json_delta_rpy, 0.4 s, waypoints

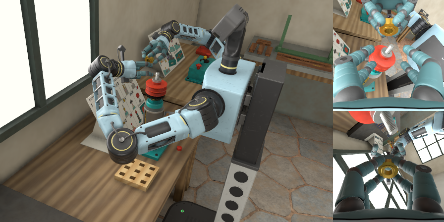R 378 -12 459, 1 94 -34, -86 18 47, 11, tips 20 -13 129, 19 13 129, -19 13 129, -19 -14 130. L 375 47 428, -35 -88 -31, -86 18 47, 52, tips 19 34 131, 19 -34 131, -19 -34 131, -19 34 131. Base. Camera -81 1073 954, 26 -80 -53, -92 -37 11

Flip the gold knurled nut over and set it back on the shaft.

{"right": {"position": {"x": 0.1, "y": -0.4, "z": 0.1}, "grip": 0.00, "thumb": {"thumb_x": -2.1, "thumb_y": 15.0, "thumb_z": -6.3}, "index": {"index_x": 3.0, "index_y": -27.0, "index_z": -15.0}, "middle": {"middle_x": 3.0, "middle_y": -27.9, "middle_z": -17.0}, "ring": {"ring_x": 3.0, "ring_y": 30.0, "ring_z": -19.0}}, "left": {"position": {"x": -2.0, "y": -41.4, "z": 14.9}, "thumb": {"thumb_x": 0.0, "thumb_y": 0.1, "thumb_z": 0.0}, "index": {"index_x": 0.0, "index_y": -0.4, "index_z": 0.0}, "middle": {"middle_x": 0.0, "middle_y": -0.1, "middle_z": 0.0}, "ring": {"ring_x": 0.0, "ring_y": 0.2, "ring_z": 0.0}}, "base": {"forward": 0.0, "left": 0.1, "turn_left": 0.0}}
